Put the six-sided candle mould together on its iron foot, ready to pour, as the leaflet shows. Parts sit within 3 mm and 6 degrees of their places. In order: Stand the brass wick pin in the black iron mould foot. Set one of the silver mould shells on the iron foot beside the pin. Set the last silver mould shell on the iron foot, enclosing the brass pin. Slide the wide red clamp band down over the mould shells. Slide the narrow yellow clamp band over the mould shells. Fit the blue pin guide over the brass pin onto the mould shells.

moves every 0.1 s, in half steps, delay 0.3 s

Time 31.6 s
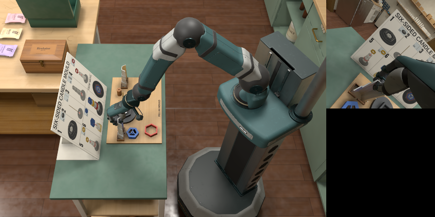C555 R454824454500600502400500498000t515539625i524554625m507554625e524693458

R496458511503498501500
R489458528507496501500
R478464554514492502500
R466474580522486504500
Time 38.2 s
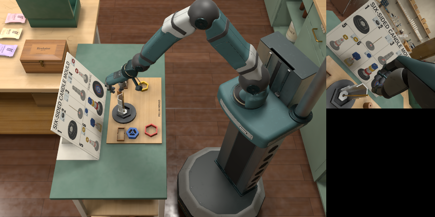C555 R453805488496598520400496498022t515528625i524565626m507566626e534684471

R501518605518502500500
R500516603517500494500
R499516597515500490500
R500514589510500488500
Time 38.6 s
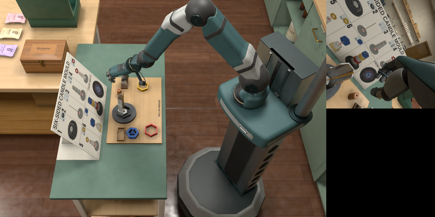C555 R453809508489594533401489498026t515527625i524567626m507567626e532688479

R499510570507500487500
R502508548504500491500
R501504524
hold
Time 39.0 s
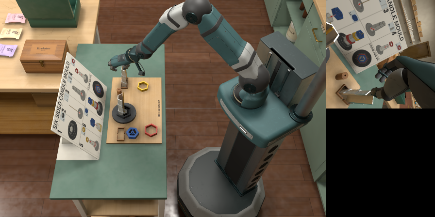C555 R453812527497591541400497498026t515527625i524567626m507567626e531693487

hold
hold
R501516502
R500534500t500504499i499498499m500498499
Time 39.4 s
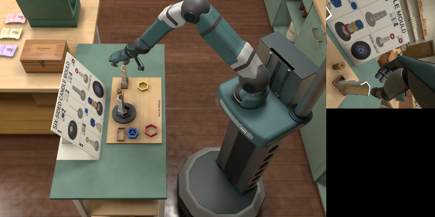C555 R453813531499591542400500498026t515527625i524567626m507567626e530694488

R500542500t500502500i499498500
R500540500i500498500m500498500
R502534499
R500526500m500499500
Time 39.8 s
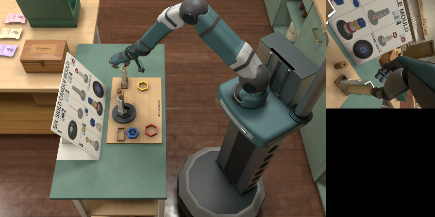C555 R453818532499591542400500498022t515529624i524566625m506566625e528698489

R500516500
R500506500
hold
Rt500507500i500495500m500495500
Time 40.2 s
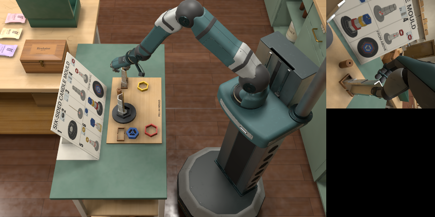C555 R453824532499591542400500498022t515528625i524565625m506565625e526701491

hold
Rt500507500i500494500m500495500
Rt500506500i500494500m500495500
Rt500506500i500494500m500495500
